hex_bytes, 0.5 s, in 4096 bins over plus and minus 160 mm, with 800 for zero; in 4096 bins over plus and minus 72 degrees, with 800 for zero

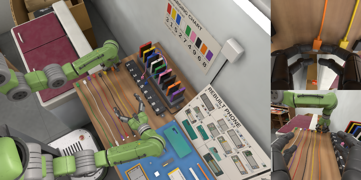R -57 995 378, -50 22 84, 83 -16 54, 102, tips 19 -59 147, 18 58 147, -18 59 147, -18 -58 147. L -172 1170 704, -11 98 19, -87 0 -50, 15, tips 18 16 130, 18 -15 130, -18 -12 131, -18 14 130. Base. Camera 1172, -1 91 42, 100 2 0

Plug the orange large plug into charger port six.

8328A391681E64157E72C80088C8038007198028007228028008E6802800800800800800800DCC8008008008008008008008468018007B480D800800800
